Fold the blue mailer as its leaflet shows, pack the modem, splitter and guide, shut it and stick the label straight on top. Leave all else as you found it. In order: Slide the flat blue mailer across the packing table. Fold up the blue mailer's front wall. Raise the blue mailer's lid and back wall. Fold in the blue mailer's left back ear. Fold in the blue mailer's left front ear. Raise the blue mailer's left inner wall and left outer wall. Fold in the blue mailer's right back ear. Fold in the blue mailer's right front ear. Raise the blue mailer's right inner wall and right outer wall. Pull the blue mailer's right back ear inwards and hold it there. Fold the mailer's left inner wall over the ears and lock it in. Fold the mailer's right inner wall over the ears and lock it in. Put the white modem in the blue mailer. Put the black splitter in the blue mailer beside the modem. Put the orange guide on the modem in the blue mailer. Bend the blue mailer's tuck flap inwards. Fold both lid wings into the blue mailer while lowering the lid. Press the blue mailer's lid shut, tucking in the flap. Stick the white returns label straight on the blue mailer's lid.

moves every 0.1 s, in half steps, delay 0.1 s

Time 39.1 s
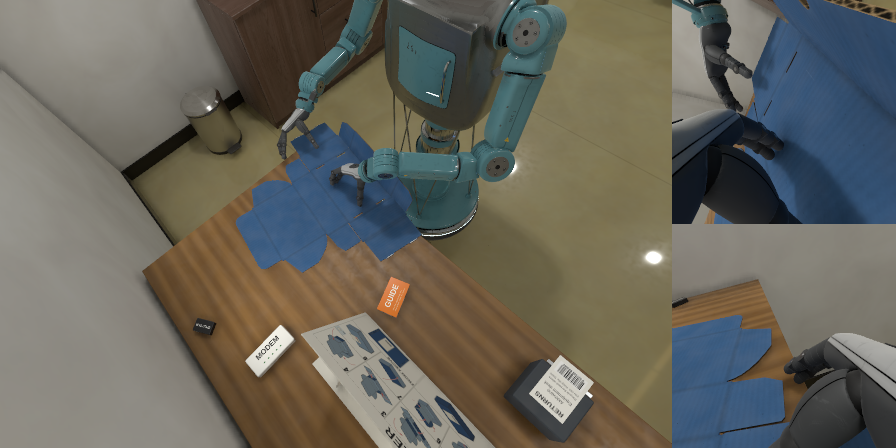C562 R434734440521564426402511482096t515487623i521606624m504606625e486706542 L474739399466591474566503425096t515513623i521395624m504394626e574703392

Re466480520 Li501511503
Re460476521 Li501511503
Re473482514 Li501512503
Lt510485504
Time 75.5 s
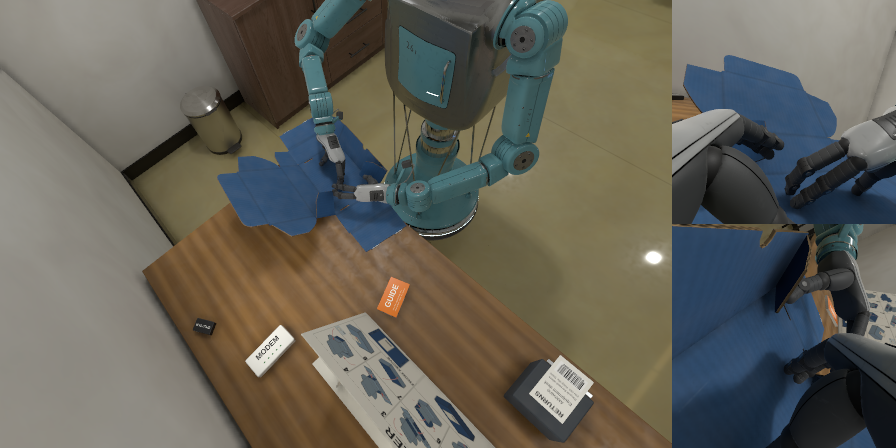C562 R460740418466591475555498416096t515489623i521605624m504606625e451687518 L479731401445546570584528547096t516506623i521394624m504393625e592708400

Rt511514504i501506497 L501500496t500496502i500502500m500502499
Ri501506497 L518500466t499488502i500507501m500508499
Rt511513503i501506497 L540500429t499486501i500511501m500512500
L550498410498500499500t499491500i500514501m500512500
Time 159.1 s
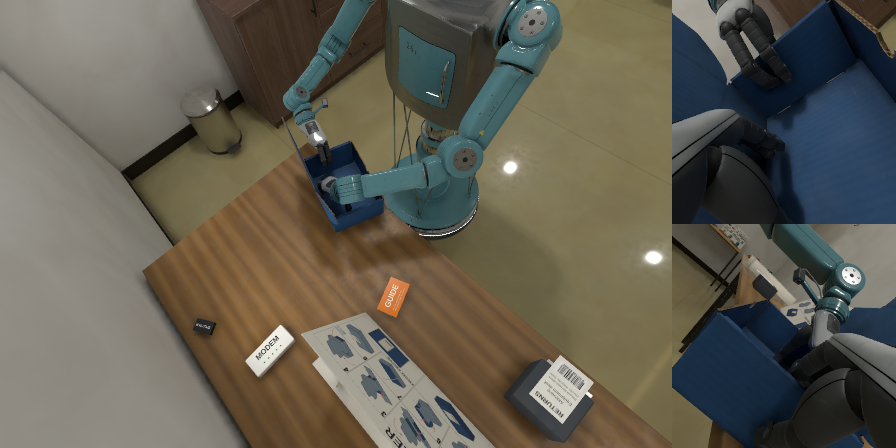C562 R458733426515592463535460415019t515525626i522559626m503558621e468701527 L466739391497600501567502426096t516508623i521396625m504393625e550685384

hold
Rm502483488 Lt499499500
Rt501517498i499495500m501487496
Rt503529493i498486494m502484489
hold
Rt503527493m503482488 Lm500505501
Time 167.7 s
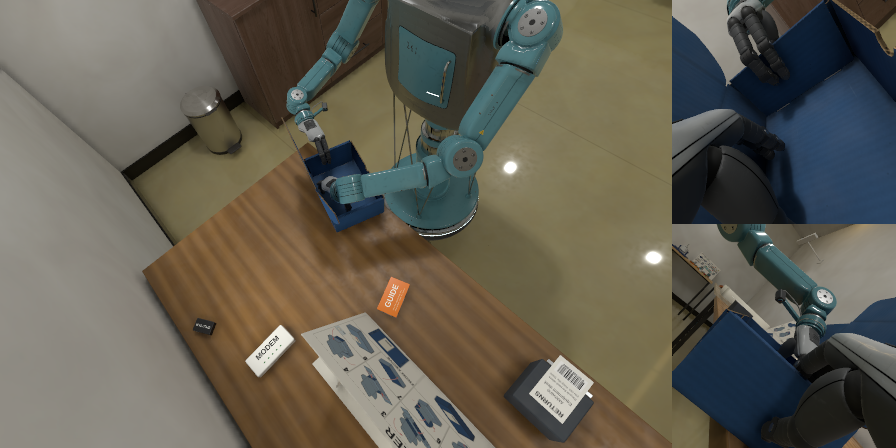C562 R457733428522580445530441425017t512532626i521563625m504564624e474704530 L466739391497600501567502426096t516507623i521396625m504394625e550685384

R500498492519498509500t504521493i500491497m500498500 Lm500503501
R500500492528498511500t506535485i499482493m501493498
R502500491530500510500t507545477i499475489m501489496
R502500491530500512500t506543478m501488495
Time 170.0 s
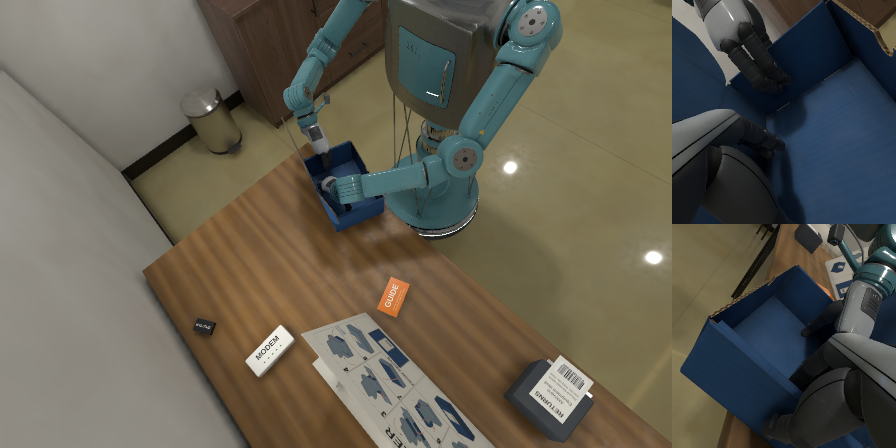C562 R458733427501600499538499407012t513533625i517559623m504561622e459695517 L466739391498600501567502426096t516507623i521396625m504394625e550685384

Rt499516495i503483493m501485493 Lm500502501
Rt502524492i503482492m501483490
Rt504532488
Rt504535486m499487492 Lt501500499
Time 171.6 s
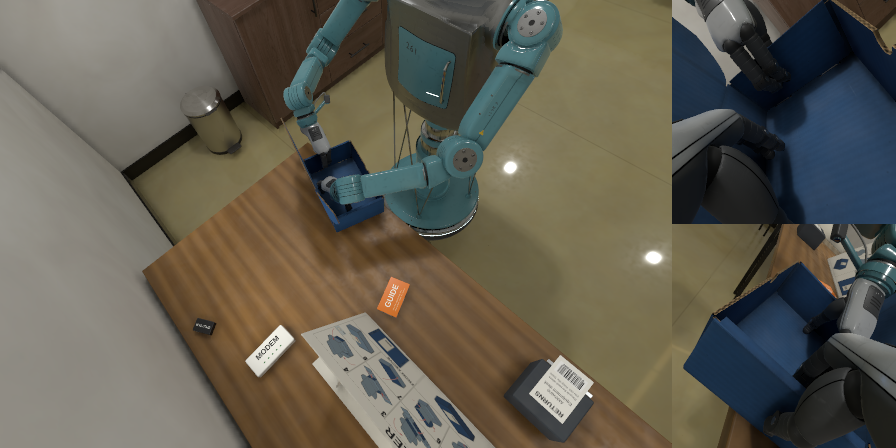C562 R457733427499600501538501407003t513537625i517554621m504555619e459695517 L466739391497600501567503426096t517508622i521396625m504394626e550685384

hold
hold
Lm499503501
Lt498500500
hold
hold
Lm499503501
hold
Lt498500500
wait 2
Lm499503501
hold
Lm498503501
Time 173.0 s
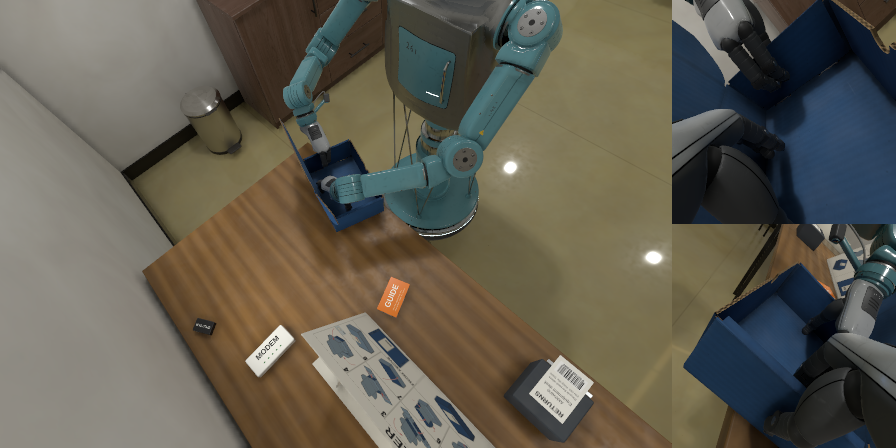C562 R457732427499600501538501407003t513537624i517555621m504555619e458695517 L466739391497600501567503426096t516508623i521396625m504393625e550685384

hold
hold
Lt498500500
hold
hold
Lm499504502
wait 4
R500496500 L512490499
R500500500 L519464503
R500504500 L518440505t499502500m501502500
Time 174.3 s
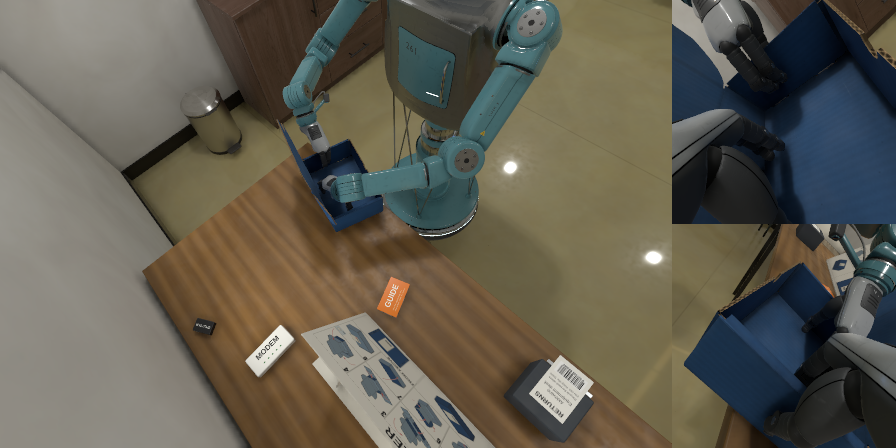C562 R457732427499600501538501407003t513537625i517555621m504555619e458695517 L467737391499600501567501426096t515508623i521396625m503396627e551685383

R499508496 L516436506t500504501m501498499
R487506483500490500500 L508458498499498498500m501497499
R473502468500482500500 L499482490t501502500
R464500460500478500500 L494496485502498499500t501501500
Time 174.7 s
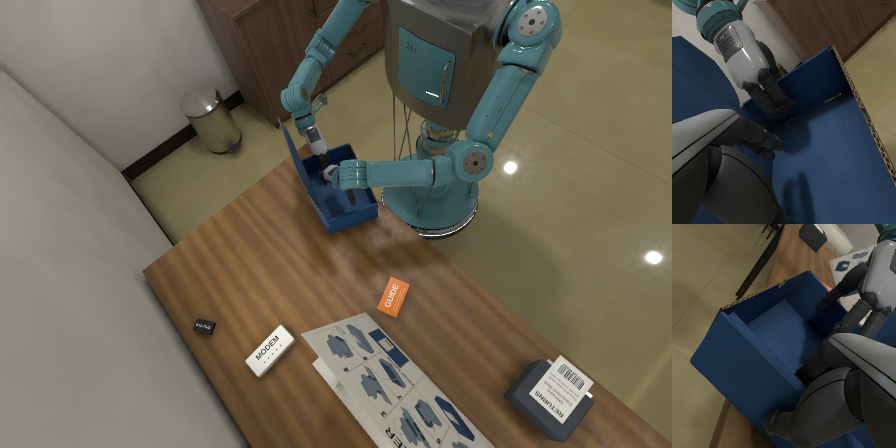C562 R455733425499600501542501409003t514537625i517555621m504554619e458695515 L470726392499600500568500426096t514512623i521396625m504395626e554684379

R462500459500478500500 L492498486502496499500
R464500460498476501500 L494496487500496500500
R466500460498476501500 L494496487
R464500460500478500500 L494496485500498500500
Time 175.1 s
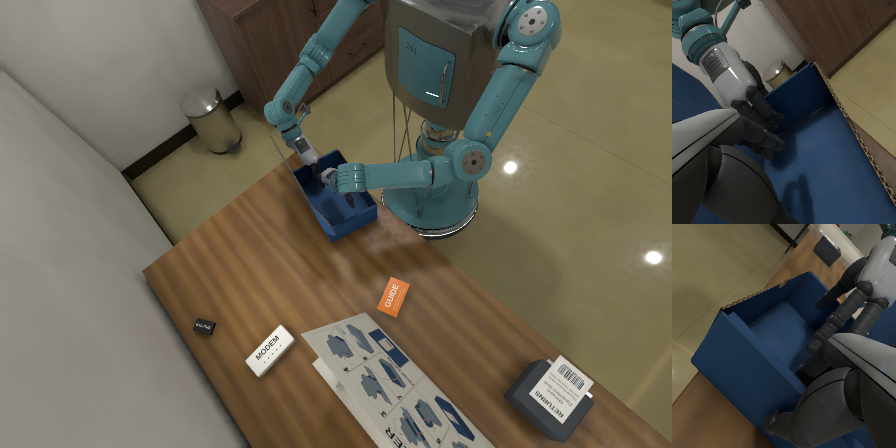C562 R447733417500600500557500418003t514537625i517555621m504554619e455689503 L468726389500600500569500428096t515512623i521396625m504394626e553682379

R467498462500480500500 L494496487500498500500
R479498477498488501500
L499500498
hold
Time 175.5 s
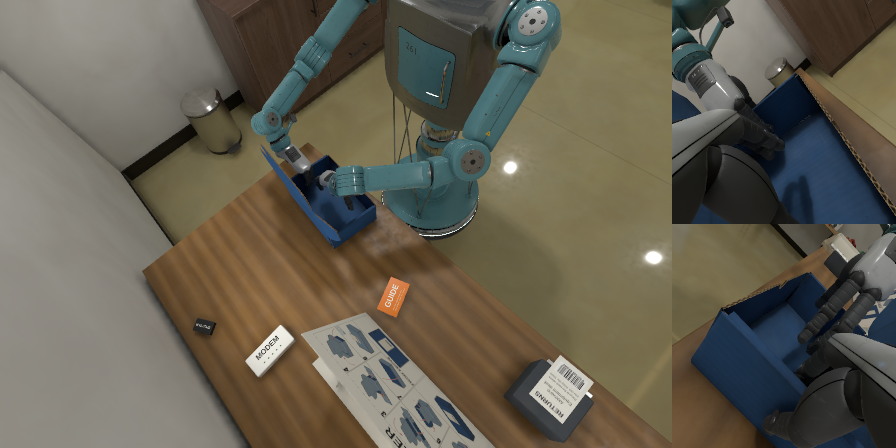C562 R442733410500600500566500425003t514537625i517555621m504554619e454683489 L468725386500600500570500428096t515512623i521396625m504394626e552681378

R498500501500500500500
hold
R500500500
L500500500
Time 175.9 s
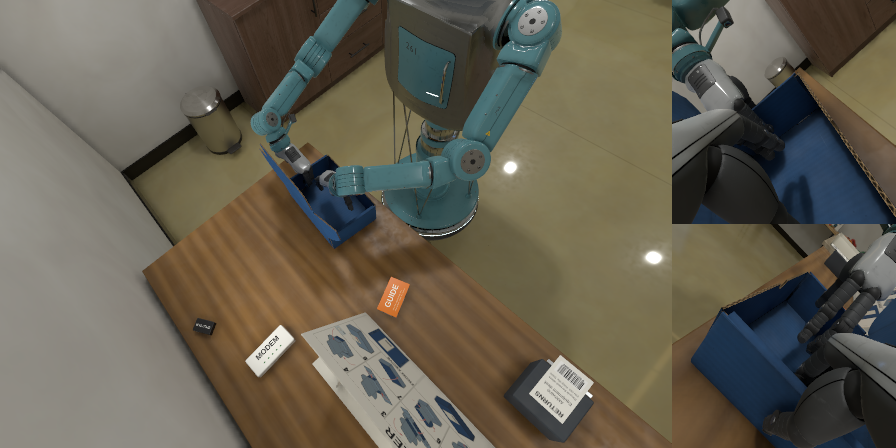C562 R441733410500600500566500425003t514537625i517555621m504554619e454682489 L468725387500600500570500428096t515512623i521396625m504394626e552681378

hold
hold
R502500501
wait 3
Rt502506499i504509504m501509506 L502468508t500495502i500506501m500505500
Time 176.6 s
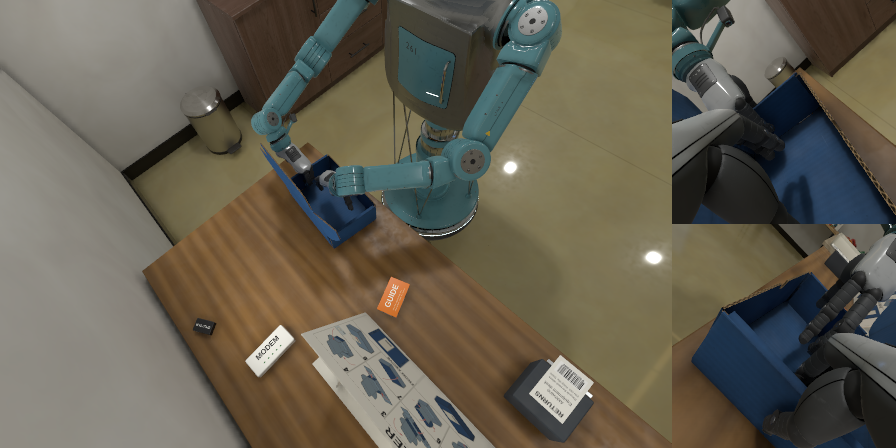C562 R442733411500600500566500425003t514537625i517555621m504554619e454683490 L468725386500600500570500428096t515512623i521396625m504394626e552681378

R500498500t502510497i504507503m501508506 L502438522500502500500t500489502i500511501m500511500
R500498500i503505502m500506504 L494444545500508500500t500489501i500510500m500511500
Rt500507498i501498500m500499500 L482472569500514500500t500488500i500506499m500511500
Rt500505499 L473490582500516500500t500490500i500507499m500511500e463492525
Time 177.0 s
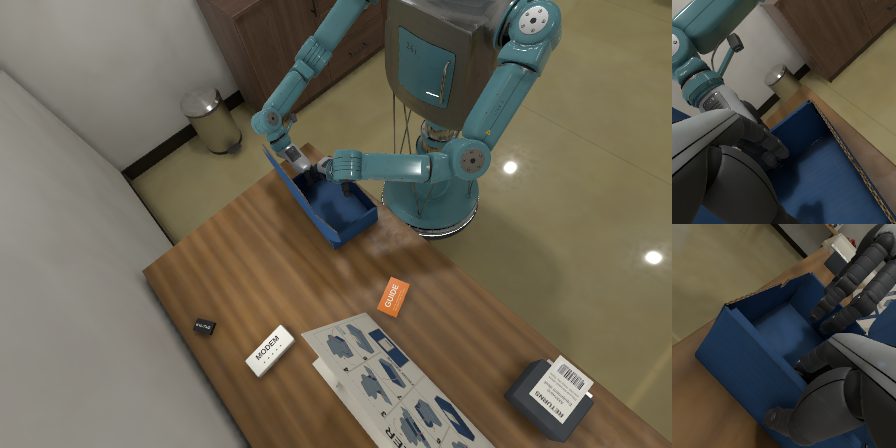C562 R442733411500600500566500425006t516541623i521563624m504562624e454683490 L467716393500600500567500426080t516501625i521408626m504405626e551679377

Rt500504499i500496499 L467498584500516500500t500490500i500510500m500511500e457492531
L460506580500510500500t500489500i500510500m500512500
Ri500496499m500497499 L456514572t500490500i500511500m500512500
L470510543t500491500i500511500m500513500
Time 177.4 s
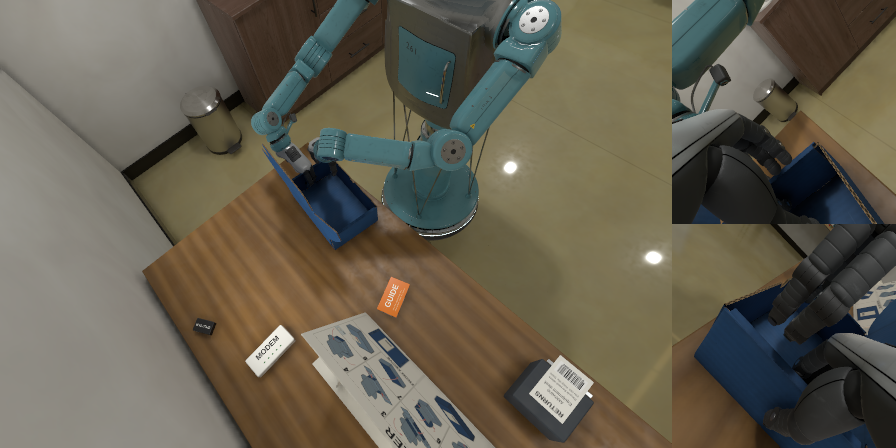C562 R442733410500600500566500425006t516541624i521562624m504561624e454683490 L459716411500600500560500420054t515488625i521419626m504420626e542678384

L490504515t500491500i500512500m500512500
Lt500490500i500506500m500506500
Lt500494500i500503500
Lt500497499i500505499m500503499
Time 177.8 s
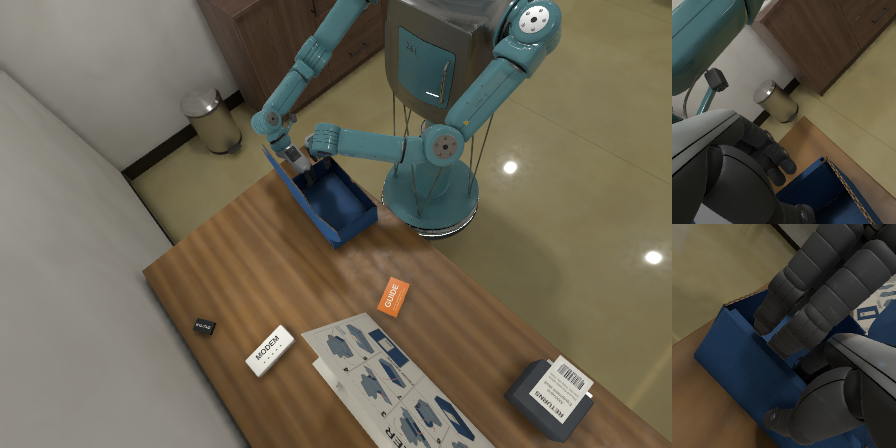C562 R442733410500600500566500425006t516540624i521562625m504561624e454683490 L457717414500600500560500420031t515477625i521431626m504432626e539678388

Lt500499500i500503500m500502500
L504510499500502500500t500497499i500502499m500502499
L508520498500504500500t500490498i500505499m500503499
L506526498500504500500t500499500i500501500m500499500
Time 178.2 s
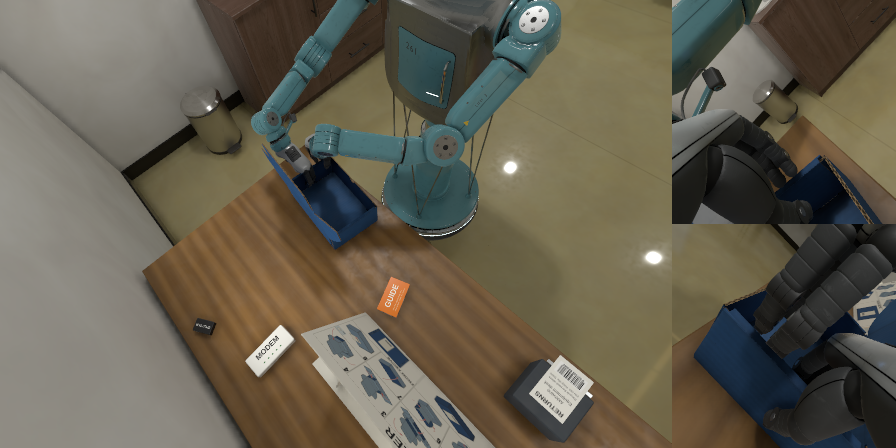C562 R442733410500600500566500425006t516540624i521562625m504561624e454683490 L457718414500600500559500420025t515474624i521434625m504435625e539678388

L502524499t500496499i500503499m500501499
L501530498t500503501i500496501m500498500
L503538497m500497501
L503536497i500492503m500495503
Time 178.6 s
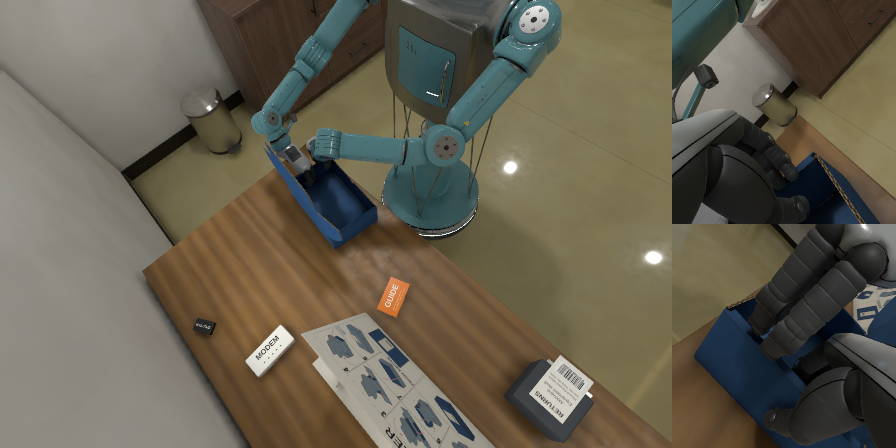C562 R442733411500600500566500425006t515540624i521562625m504561624e454683490 L457720415498600501558502419017t515471624i521440623m504438623e539679389

Li500490503m500494503
Li500489503m500493504
Li500487504m499492505
Rt501505499i500497499 Li500486504m499491505
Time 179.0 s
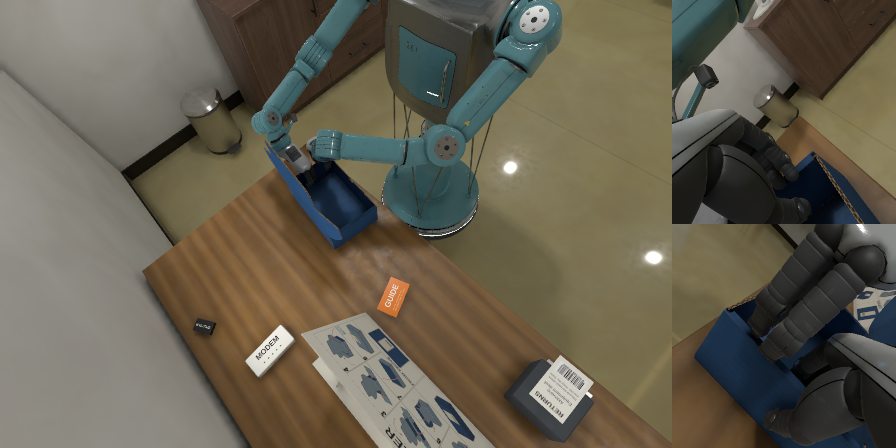C562 R442733411500600500566500425006t515540624i521562625m504560624e454683490 L457721415497600501558503419019t515472624i521440623m504438623e540679389

Rt501502500i500499500m500499500 Li500485504m499491505
Rt500501500i500501500m500501500 Li500484503m500491505
Rt500500499i500502500m500502500
Rt500500499i500503500m500503500 Li501485502m500493504
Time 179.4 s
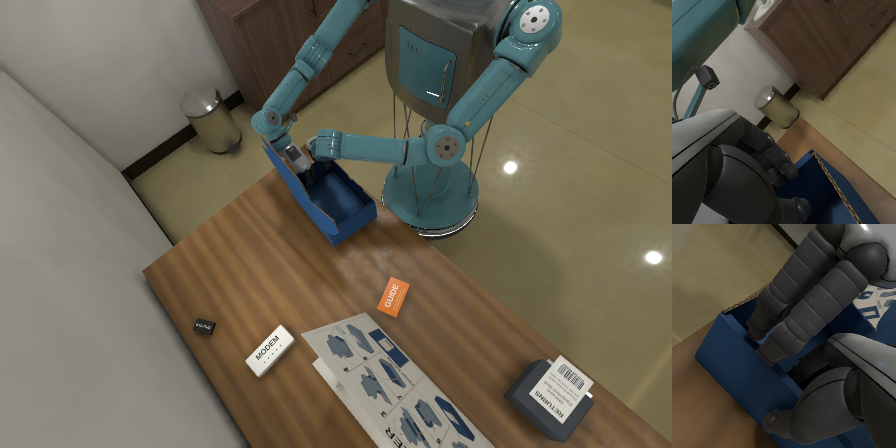C562 R442733411500600500566500425009t515537625i521562625m504560624e454683490 L457720415497600502558503418024t515472624i521435625m504433625e540680389

Rt500500499i500503500m500503500
Rt500498499i500505500m500505500 Li500503499m500498501
Rt500487499i500511501m500511501 Li500510498m499500500
Rt501478499i500516501m500516501 Li500510499m500501500
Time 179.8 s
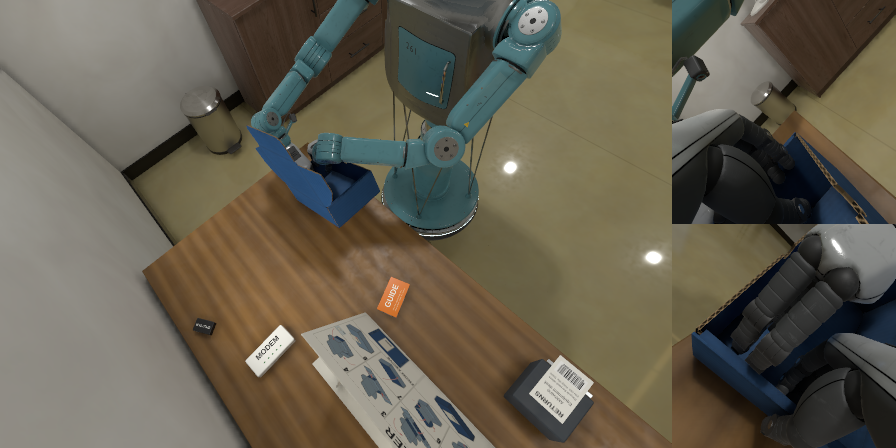C562 R442733411500600500566500425018t515534624i521567625m504566624e454683490 L457724414498600500558501419031t515473624i521426627m504428628e540681389

Rt501473499i500518501m500518501 Lm500502499
Rt500484500i500514500m500513500 Li500502500m500503499
Rt500494500i500506500m500506500
Ri500500499m500501500 Lm500502499
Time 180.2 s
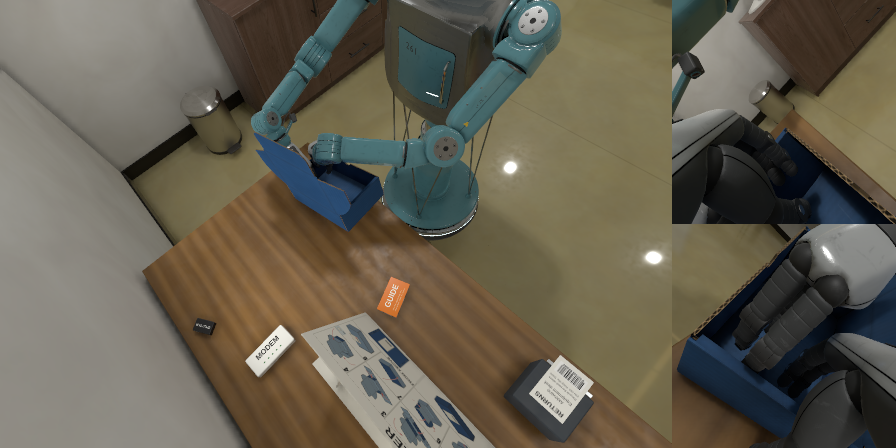C562 R442733410500600500566500425063t515508624i521587626m504585625e454683490 L458725414499600500558500419026t515473624i521433626m504431627e540680389

Ri500497500m500499500 Lm500502499
hold
Lm500501499
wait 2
R500500500 L500498500
R500486500 L501478498
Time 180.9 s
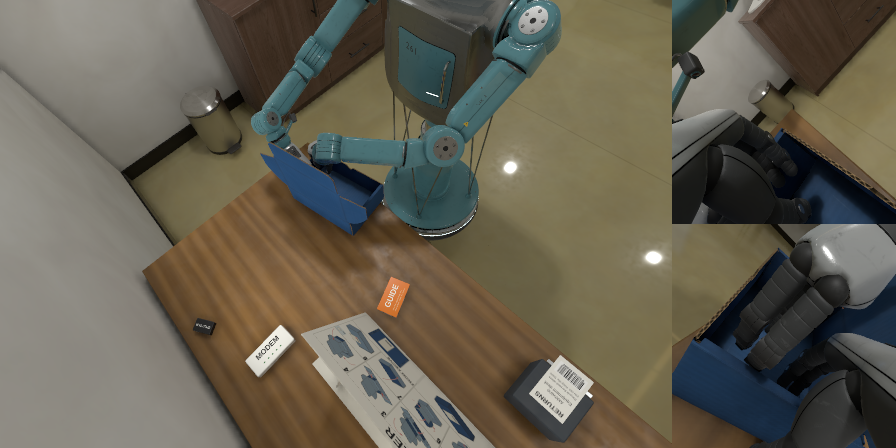C562 R442733410500600500566500425061t515509624i521584626m504585625e454683490 L458725414499600500558500419024t515473624i521433626m504434625e540680389

R501468498 L503450495
R503450497 L514440482
R501440498 L525446464
R499432504500504500500 L538456444502498499500
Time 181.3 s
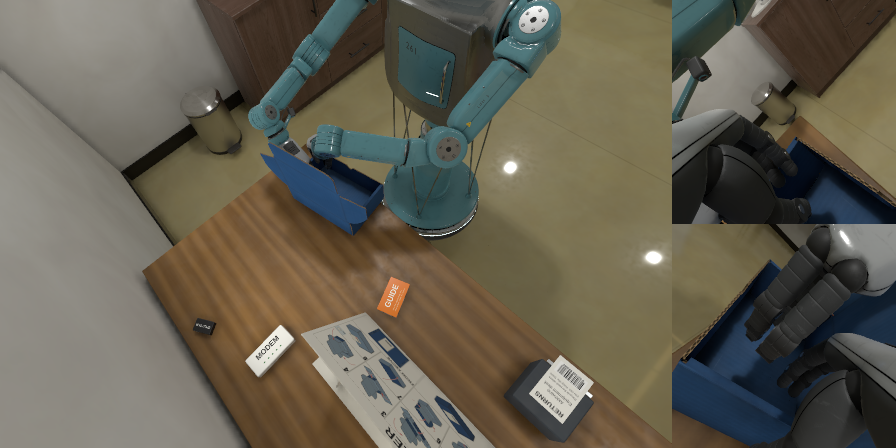C562 R442725410500600500566500425061t515509624i521584626m504585625e453681490 L460715411499600500558500419024t515473624i521433626m504434625e540678387

R497428511498510499500 L549462430504496501500
R492436525495518495500 L553472421505490503500
R489448536492526494500 L554478417508484506500
R487458543492530492500 L554482417510480508500
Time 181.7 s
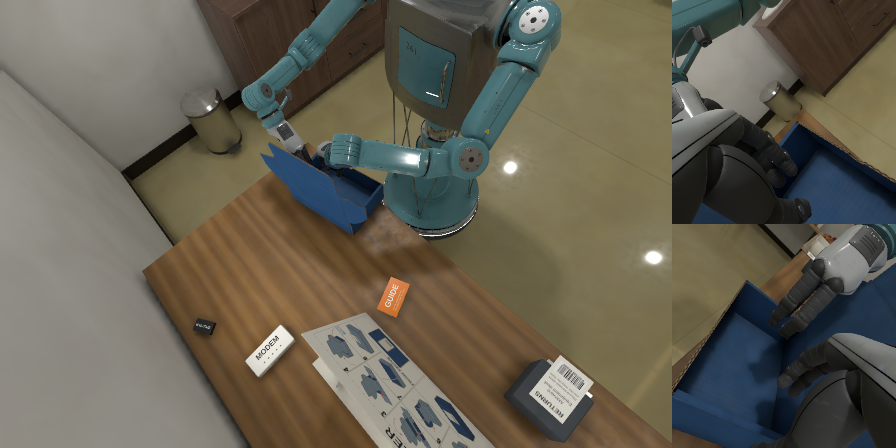C562 R441711414501600497558497419061t515509624i521584626m504585625e449679495 L470707396497600502563504422024t515473624i521433626m504434625e550678377

R487460543490530492500 L552482417510480508500
R491474529493522496500 L534488443505486505500
R497490511 L513496478
hold
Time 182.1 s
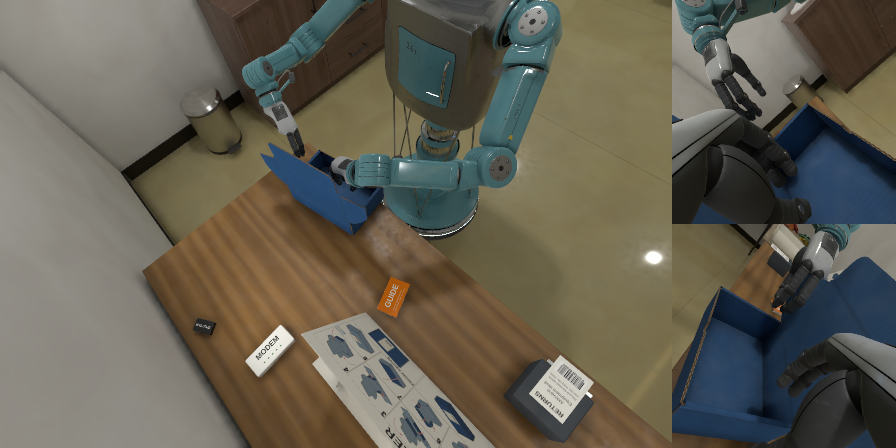C562 R439704421504600491542490410061t515509624i521584626m504585625e448682507 L478704382492599507571511431024t515473624i521433626m504434625e563679370

hold
L500500500
hold
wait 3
R479472498502514499500t500496500i500505500m500504500 L525498487500490500500e534502488
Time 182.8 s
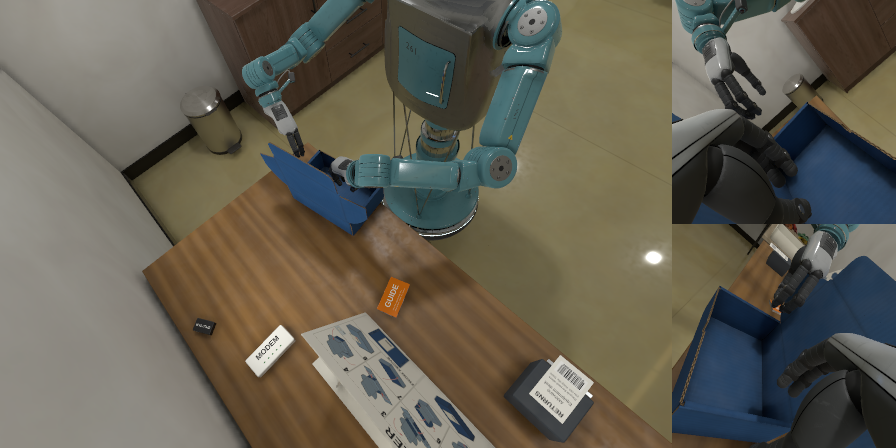C562 R439704420504600491542490410061t515509624i521584626m504585625e448682508 L478704382492599507571511430024t515473624i521433626m504434625e564679370

R456442498502530499500t500490500i500510500m500510500 L551496474500480500500e567506481
R446426498504536499500t500487500i500513500m500513500 L563496466501476502500
R446428500504536499500 L564496468502476501500
R444428501504536499500 L562496468502476501500
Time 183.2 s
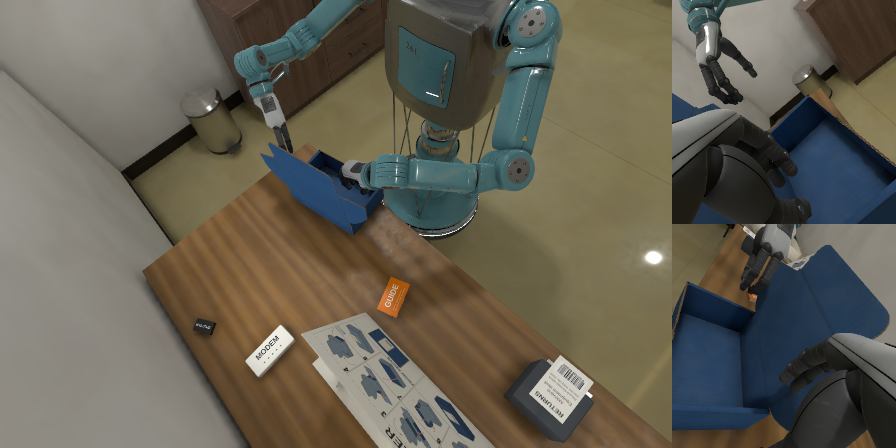C562 R432694420503600492526491404079t515500624i521594626m504594625e445678506 L487704378491599506578511439024t515473624i521433626m504434625e575680367

R444430501502536499500 L562496468500476500500
R446440498502536499500 L562496468500476500500
R446454498504536501500 L561496466500474500500
R446474498504536501500 L561496466502476499500
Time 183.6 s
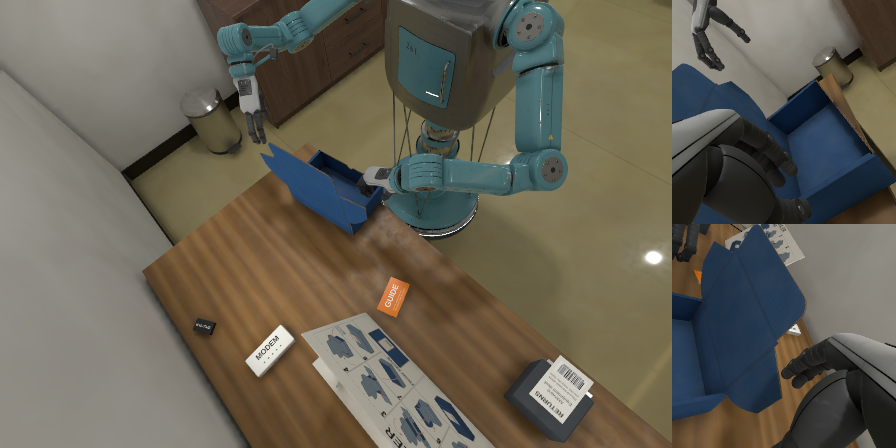C562 R420680420502600493500493400089t515495624i521598626m504598625e441669504 L500703371489599505588512454024t515473624i521433626m504434625e591680366

R446496498502536501500 L562496468502476501500
R446520498502536499500 L562496468501476502500
R446538500504536499500 L562496468500476500500
R446556498504536501500 L561496466500476500500
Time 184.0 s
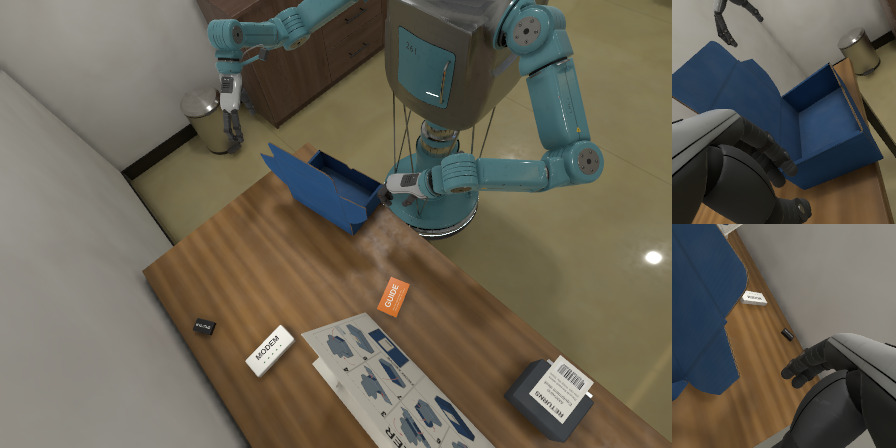C562 R408678420501600496473496404089t515495624i521598626m504598625e440666502 L513702364487599503595513471024t515473624i521433626m504434625e608677366

R446568498502536501500 L561496466500476500500
R448572498502536501500 L562496468500476500500
R446574500504536501500 L562496468501476502500
R446572498504536501500 L562496468501476502500
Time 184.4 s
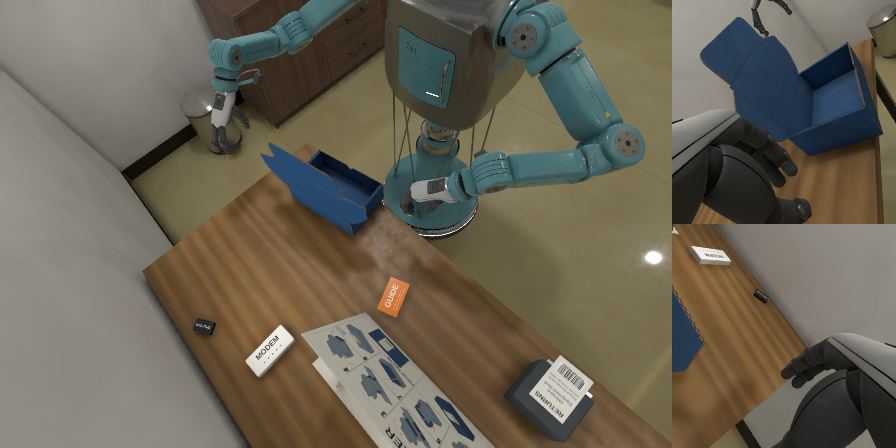C562 R396692420500600498449499414089t515495624i521598626m504598625e441669500 L526701357486599501598514489024t515473624i521433626m504434625e624668369

R450568499502534501500 L556496470500478500500e554460522
R468544498501520502500 L535498482501486498500
R489518499500508500500
L502500499
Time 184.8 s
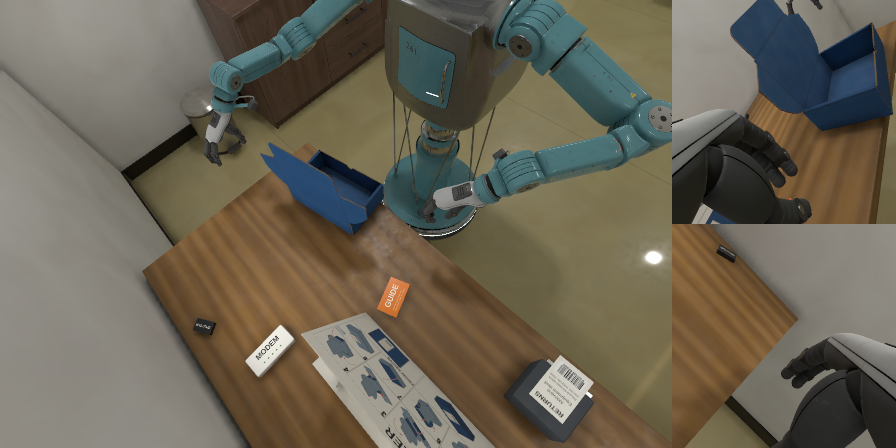C562 R387705420500600501431501427089t515495624i521598626m504598625e443670496 L537700351486599499599514504024t515473624i521433626m504434625e635660372

hold
hold
B501496502
B502487506
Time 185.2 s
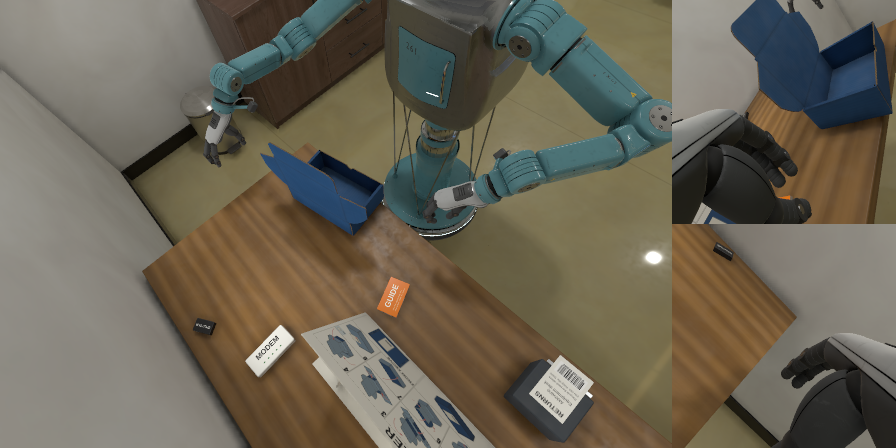C562 R387705420500600500430501428089t515495624i521598626m504598625e443670496 L537700351486599499599514504024t515473624i521433626m504434625e635660372

B504476511
L497498503498500501500 B506466516
B508458519
B510451522
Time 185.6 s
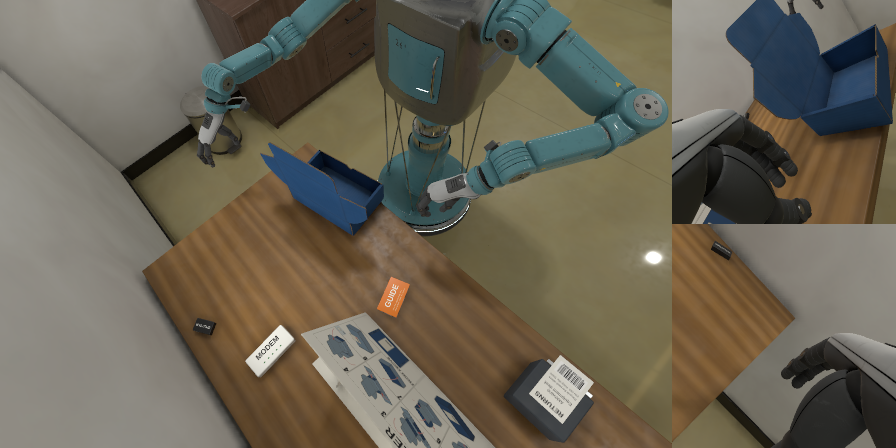C562 R380705421500600500433501426089t515495624i521598626m504598625e436670498 L533700357486599498599514508024t515473624i521433626m504434625e631660381

B512445525
B512441528
B513438530
B513435530
